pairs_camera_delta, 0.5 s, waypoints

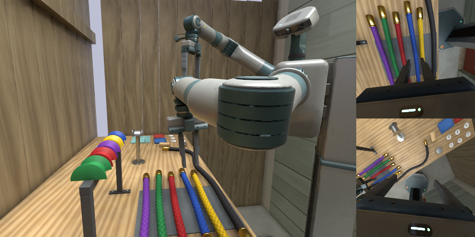R 70 -222 958, 0 99 16, 53 -13 83, 128. L 42 153 634, 9 98 17, 98 -12 14, 33. Camera 1200, 1 -99 -16

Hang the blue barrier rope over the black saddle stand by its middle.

R: rotation rx=+0.0 ry=+0.0 rz=+0.1 | L: position x=+8 y=+124 z=+21
